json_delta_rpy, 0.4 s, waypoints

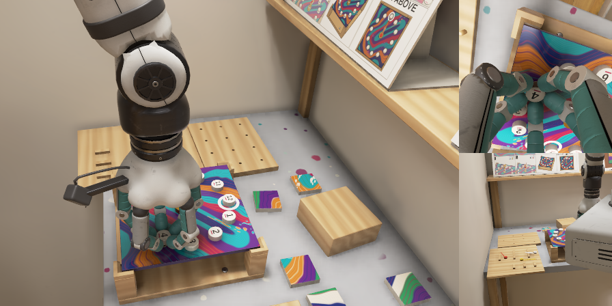R 272 -302 90, 0 0 -100, 100 -1 0, 19, tips 0 -18 144, 16 -5 144, 10 14 144, -10 14 145, -16 -5 144. Base. Camera -54 -497 510, 77 25 -59, 35 -94 5

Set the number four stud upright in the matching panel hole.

{"arm": {"position": {"x": -0.2, "y": 0.2, "z": -1.7}, "rotation": {"roll": 0.0, "pitch": 0.1, "yaw": 0.0}, "grip": 0.10, "thumb": {"thumb_x": 0.0, "thumb_y": 1.0, "thumb_z": 0.3}, "index": {"index_x": -1.3, "index_y": 0.6, "index_z": -0.8}, "middle": {"middle_x": 0.0, "middle_y": -1.2, "middle_z": -0.8}, "ring": {"ring_x": 1.1, "ring_y": -1.2, "ring_z": -0.6}, "little": {"little_x": 1.0, "little_y": 0.6, "little_z": -0.6}}, "base": {"forward": 0.1, "left": 0.0, "turn_left": 0.0}}
